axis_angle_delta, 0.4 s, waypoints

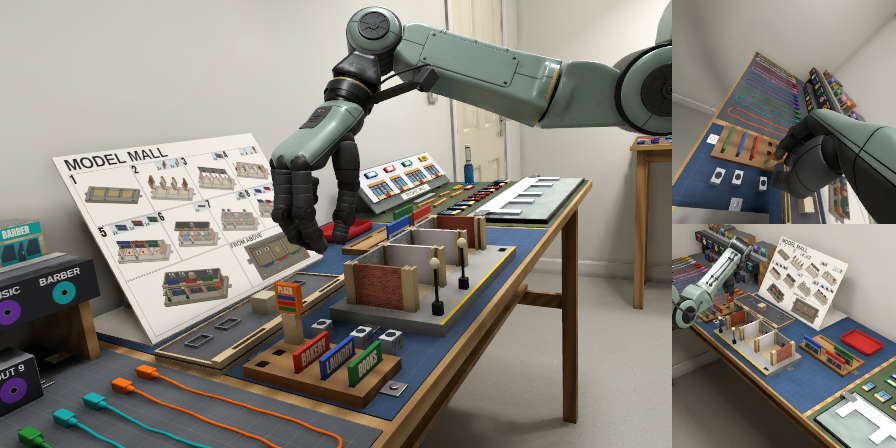R 686 91 140, 0 0 -100, 63 78 0, 18, tips 20 38 149, 31 75 150, 8 75 150, -13 48 80. Base. Camera 523 670 281, 24 -95 -21, -97 -23 -10

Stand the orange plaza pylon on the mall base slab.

position: 4.4 3.6 -1.4; rotation: 0.00 0.01 1.00 18.5; gripper: 1.8; thumb: 0.0 0.0 0.0; index: 0.0 0.0 0.0; middle: 0.0 0.0 0.0; ring: 0.0 0.0 -0.1
base: 0.0 0.0 0.0
